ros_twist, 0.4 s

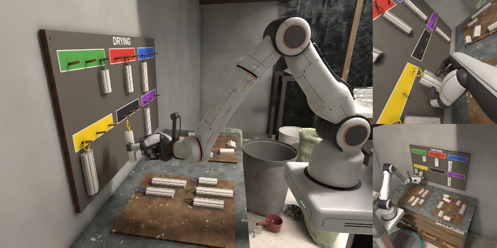R 788 -37 1029, 99 7 -13, 4 -97 -23, 25, tips 24 34 155, 24 97 156, 9 64 89, -14 61 80, -31 60 72. Base. Camera 490 741 1382, 9 -94 -32, -100 -9 -1

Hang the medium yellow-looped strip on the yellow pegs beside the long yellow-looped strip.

twist: {linear: {x: 0.085, y: 0.114, z: -0.012}, angular: {x: -0.33, y: -0.25, z: -0.15}}
gripper: {position: 0.010}
thumb: {thumb_x: 0.000, thumb_y: 0.000, thumb_z: 0.000}
index: {index_x: 0.000, index_y: -0.004, index_z: -0.005}
middle: {middle_x: 0.000, middle_y: 0.000, middle_z: 0.000}
ring: {ring_x: 0.000, ring_y: 0.000, ring_z: 0.000}
little: {little_x: 0.000, little_y: 0.000, little_z: 0.000}
cmd_vel: {linear: {x: 0.000, y: 0.000}, angular: {z: 0.000}}
